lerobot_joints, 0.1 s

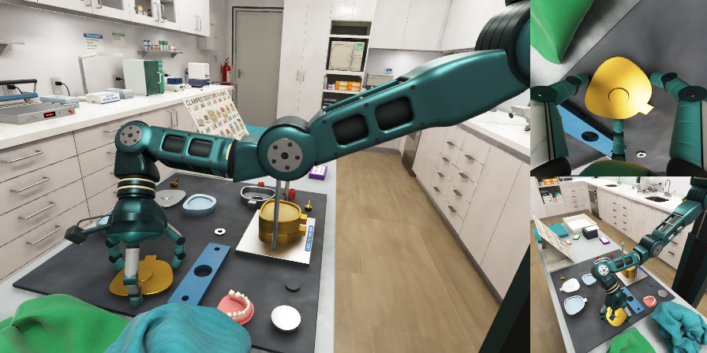R joints -8 55 38 39 -104 77, 606 139 903, 0 0 -100, 45 -89 0, 101, tips 0 -58 153, 51 30 152, -51 30 152. Torso joints 687. Base. Camera 275 485 1287, 27 -88 -38, -95 -32 5
{"j1.pos": -7.8, "j2.pos": 55.0, "j3.pos": 38.3, "j4.pos": 38.7, "j5.pos": -104.4, "j6.pos": 77.4, "grip.pos": 68, "thumb_x.pos": 0.0, "thumb_y.pos": -57.9, "thumb_z.pos": 152.5, "index_x.pos": 51.5, "index_y.pos": 29.7, "index_z.pos": 152.2, "middle_x.pos": -51.1, "middle_y.pos": 29.5, "middle_z.pos": 152.3, "t1.pos": 687.2, "forward.pos": 0.0, "left.pos": 0.0, "turn_left.pos": 0.0}

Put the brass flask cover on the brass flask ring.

{"j1.pos": -7.8, "j2.pos": 55.3, "j3.pos": 37.1, "j4.pos": 38.6, "j5.pos": -103.7, "j6.pos": 76.8, "grip.pos": 57, "thumb_x.pos": 0.0, "thumb_y.pos": -56.0, "thumb_z.pos": 152.5, "index_x.pos": 46.8, "index_y.pos": 26.9, "index_z.pos": 152.2, "middle_x.pos": -46.5, "middle_y.pos": 26.7, "middle_z.pos": 152.3, "t1.pos": 687.1, "forward.pos": 0.0, "left.pos": 0.0, "turn_left.pos": 0.0}
